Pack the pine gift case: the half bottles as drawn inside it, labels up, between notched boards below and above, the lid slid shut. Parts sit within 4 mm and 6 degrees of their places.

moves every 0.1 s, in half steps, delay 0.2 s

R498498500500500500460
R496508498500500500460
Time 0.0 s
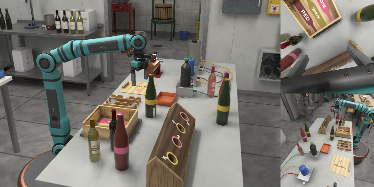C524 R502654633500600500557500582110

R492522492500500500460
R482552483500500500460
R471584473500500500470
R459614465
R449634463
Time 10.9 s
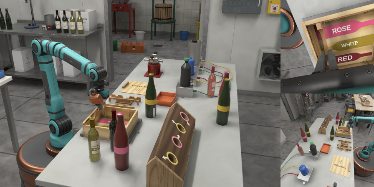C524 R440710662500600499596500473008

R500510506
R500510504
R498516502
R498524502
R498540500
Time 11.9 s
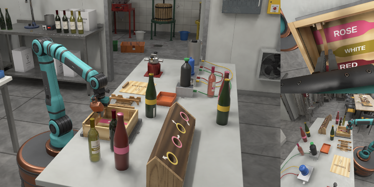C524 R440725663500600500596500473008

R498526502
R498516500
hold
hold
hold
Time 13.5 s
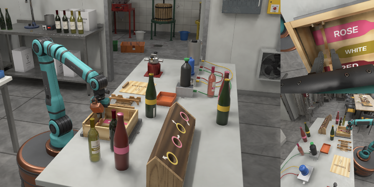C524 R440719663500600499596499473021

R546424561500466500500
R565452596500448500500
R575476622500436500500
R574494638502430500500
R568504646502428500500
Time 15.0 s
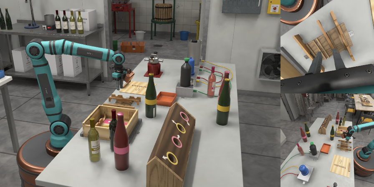C524 R466708745500600499545501590030

R489504552502476500500
hold
hold
hold
R498498500
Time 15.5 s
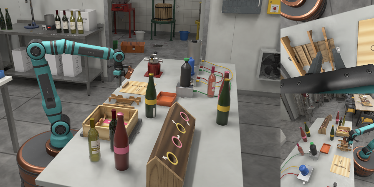C524 R464710757500600500527500596030

hold
R498504500
R498516500
R500536498
R502562498
R502578496
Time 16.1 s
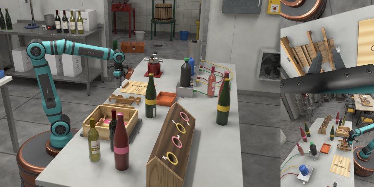C524 R464712757500600500527500596030

R502584498
R500572498
R498554500
R498532500
hold
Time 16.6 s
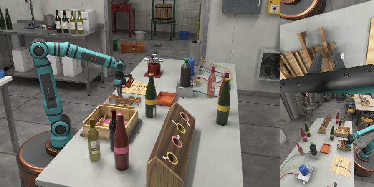C524 R465729756500600500527500596030

hold
hold
R498498500500500498470
hold
hold
hold
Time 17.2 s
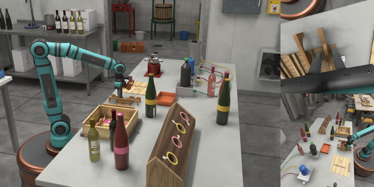C524 R465731757500600500527500596018

hold
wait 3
R498482500
R498462500
R498430498
R500406490500502500500
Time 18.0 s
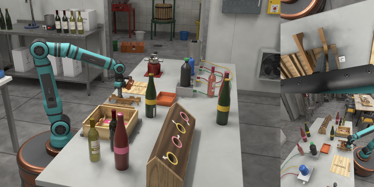C524 R465730756500600500527500596008

R503402464500514500500
R506412430500528502500
R511434392500546502500
R516448363500558502500
R522460347498568500500
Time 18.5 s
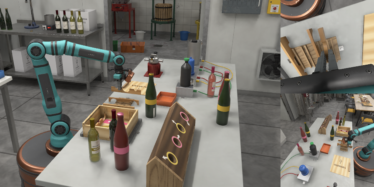C524 R466711749500600501537499593008

R526466341498572500500
R530470341496574500500
R532472341498572500500
R534476341498572500500
R534480341498572500500
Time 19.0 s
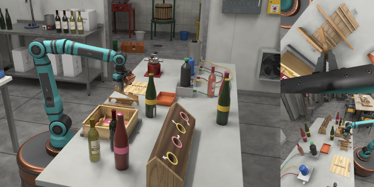C524 R471703716500600501578499562008

R531484339496572502500
R529488339496570500500
R525492337496568500500
R520498341498566500500
R514512356498558500500
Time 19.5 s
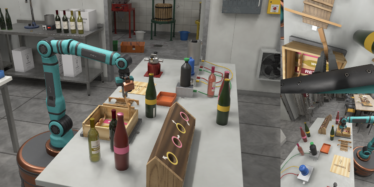C524 R479699681500600501599500512008

R509526378498550500500
R504536420498532500500
R501538458498518500500
R500526486
R500514498
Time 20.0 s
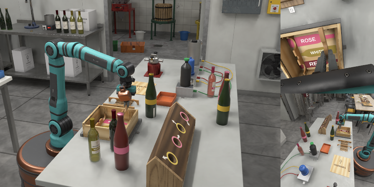C524 R482703654500600501597500475008

hold
hold
R498498502
hold
R498504502
R498512504
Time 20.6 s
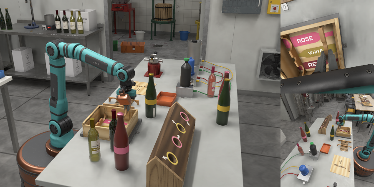C524 R482706653500600500596500473008

R498518504
R498518504
R500514504
R500510506
R500508506
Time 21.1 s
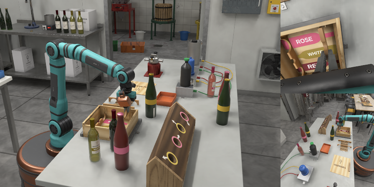C524 R482710653500600500596500473008

R498510506
R498516504
R498524502
R498538502
R500552500
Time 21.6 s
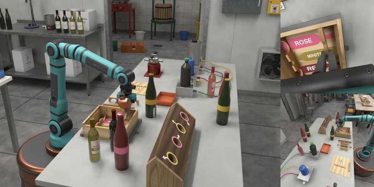C524 R482714654500600500596500473008

R498562500
R498562500
R498552502
R498540502
R500526502
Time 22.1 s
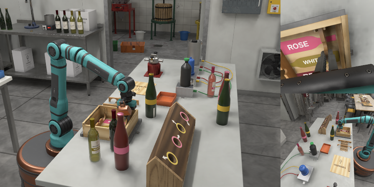C524 R482727654500600500596500473008

R498516502
hold
hold
hold
R500498500500500500513
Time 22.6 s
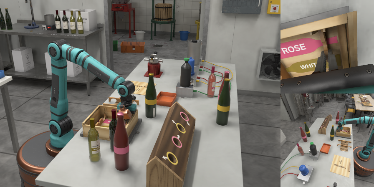C524 R482731654500600500596500473008

hold
hold
R498498502
R498494502
R498482502
R498462502
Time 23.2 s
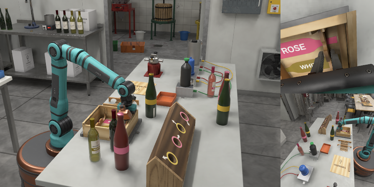C524 R482731654500600500596500473021

R498426502
R500392502
R510368504502496498500
R524362509502490496500
R561374520506476488500
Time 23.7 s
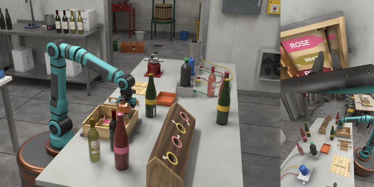C524 R482714654500600500597500474021

R597390533507462482500
R627414546509448476500
R642430558511442470540
R648444568511438466540
R648450574509436464540
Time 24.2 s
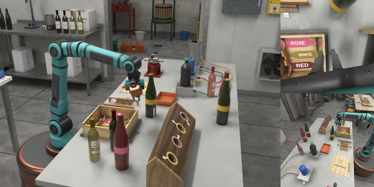C524 R503691661513599507599487502021

R646458580507436462540
R642464586507436458540
R639468590505438456540
R637470594503438454540
R635474596501440452525
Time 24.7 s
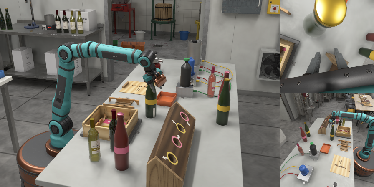C524 R535682678533592524579460546059

R633476600501442450500
R629476604501444448500
R627478606498448446500
R627478608496450442500
R625480611494454440500
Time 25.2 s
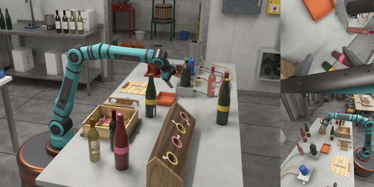C524 R564676700549577542534439572084

R623482615492456438500
R621484617492460436500
R621488619490464434500
R621492617488468432500
R619498619486474430500
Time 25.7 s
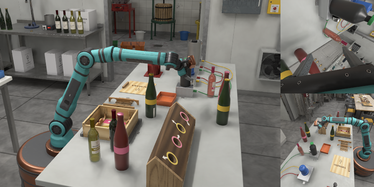C524 R591673725563554556480441578084

R617504619482480430500
R615514617480488433500
R613522615478494435500
R605532607476500441500
R591538595477504449500
